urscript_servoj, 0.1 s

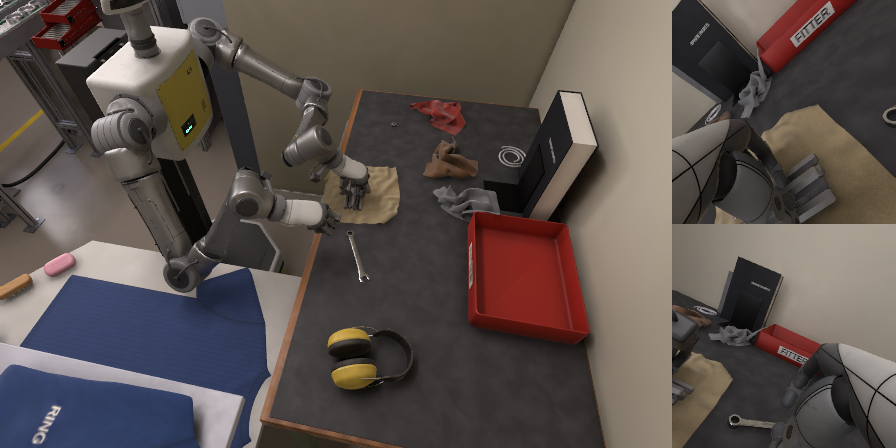R joints 21 28 -1 133 29 -88 32, 608 -274 1022, 31 26 -91, 94 2 33, 8, tips 17 34 123, 18 69 124, 7 47 80, -11 44 71. L joints 66 13 -65 95 29 -106 85, 646 -75 941, -2 12 -99, -99 -13 0, 0, tips 18 -39 122, 19 -62 124, 7 -49 68, -11 -47 61. Torso joints 718. Base. Camera 775 -879 1820, -14 61 -78, 98 22 -1
servoj([0.3582, 0.4974, -0.0179, 2.3297, 0.5076, -1.5419, 0.5641]) # right
rq_move(236) # right
set_thumb([0.017, 0.034, 0.123]) # right
set_index([0.018, 0.069, 0.124]) # right
set_middle([0.007, 0.047, 0.080]) # right
set_ring([-0.011, 0.044, 0.071]) # right
servoj([1.1606, 0.2270, -1.1360, 1.6500, 0.5019, -1.8503, 1.4765]) # left
rq_move(255) # left
set_thumb([0.018, -0.039, 0.122]) # left
set_index([0.019, -0.062, 0.124]) # left
set_middle([0.007, -0.049, 0.068]) # left
set_ring([-0.011, -0.047, 0.061]) # left
set_torso([0.718])
set_base([0.000, 0.000, 0.0000])

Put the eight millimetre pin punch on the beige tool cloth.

rq_move(235) # right
set_middle([0.006, 0.047, 0.080]) # right
servoj([1.1610, 0.2271, -1.1358, 1.6503, 0.5022, -1.8512, 1.4764]) # left
rq_move(252) # left
set_thumb([0.018, -0.038, 0.122]) # left
set_index([0.019, -0.063, 0.124]) # left
set_ring([-0.011, -0.046, 0.061]) # left
set_base([0.000, 0.000, -0.0001])
